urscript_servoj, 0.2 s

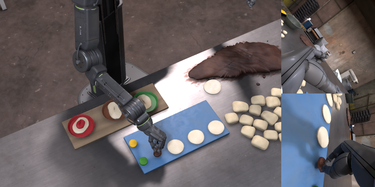R joints 12 25 0 76 31 -42 -55, 575 -395 43, 31 -44 -85, 82 57 0, 0, tips 13 33 103, 14 45 104, 6 38 53, -9 35 47, -18 35 43. L joints 9 28 5 124 70 -44 73, 515 165 424, 25 -96 10, -96 -24 10, 81, tips 13 10 103, 18 -89 104, 3 -89 105, -11 -90 102, -24 -88 86. Torso joints 837. Camera 1119 -1091 1693, -38 43 -82, 75 66 -1
servoj([0.2132, 0.4365, 0.0005, 1.3190, 0.5377, -0.7288, -0.9566]) # right
rq_move(255) # right
set_thumb([0.013, 0.033, 0.103]) # right
set_index([0.014, 0.045, 0.104]) # right
set_middle([0.006, 0.038, 0.053]) # right
set_ring([-0.009, 0.035, 0.047]) # right
set_little([-0.018, 0.035, 0.043]) # right
servoj([0.1563, 0.4943, 0.0790, 2.1655, 1.2251, -0.7711, 1.2727]) # left
rq_move(0) # left
set_thumb([0.013, 0.010, 0.103]) # left
set_index([0.018, -0.089, 0.104]) # left
set_middle([0.003, -0.089, 0.105]) # left
set_ring([-0.011, -0.090, 0.102]) # left
set_little([-0.024, -0.088, 0.086]) # left
set_torso([0.837])

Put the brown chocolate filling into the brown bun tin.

servoj([0.0778, 0.4929, 0.0482, 1.5677, 0.5670, -0.8468, -0.9024]) # right
set_thumb([0.014, 0.037, 0.102]) # right
set_index([0.015, 0.041, 0.103]) # right
set_middle([0.006, 0.038, 0.052]) # right
set_little([-0.017, 0.034, 0.043]) # right
servoj([0.1545, 0.4945, 0.0801, 2.1684, 1.2242, -0.7714, 1.2741]) # left
